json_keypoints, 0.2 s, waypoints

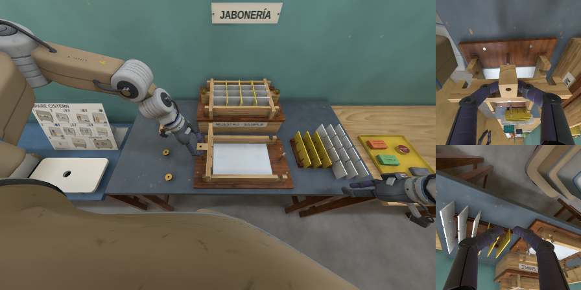R 330 -363 132, 28 19 -94, -58 82 0, 16, tips 0 -16 146, 0 16 147. L 355 157 126, 10 -41 -91, 97 25 0, 23, tips 0 20 145, 0 -20 145. Base. Head 15 57. Camera 84 17 604, 52 14 -84, 26 -97 0
{"right": {"points": [297.0, -386.5, 245.0, 340.6, -377.8, 132.2, 320.0, -348.6, 132.1], "thumb": [0.0, -16.5, 145.7], "index": [0.0, 15.9, 146.8]}, "left": {"points": [342.5, 205.8, 234.7, 375.6, 162.5, 125.6, 333.8, 151.9, 125.7], "thumb": [0.0, 20.2, 144.8], "index": [0.0, -19.5, 145.3]}, "base": [0.0, 0.0, 0.000], "head": [0.261, 0.995]}

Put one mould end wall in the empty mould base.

{"right": {"points": [297.0, -386.5, 245.0, 340.6, -377.7, 132.2, 320.2, -348.7, 132.1], "thumb": [0.0, -16.3, 145.8], "index": [0.0, 15.6, 146.9]}, "left": {"points": [342.3, 205.8, 228.4, 368.4, 160.7, 119.5, 340.8, 153.7, 119.5], "thumb": [0.0, -5.8, 133.0], "index": [0.0, 16.6, 125.6]}}
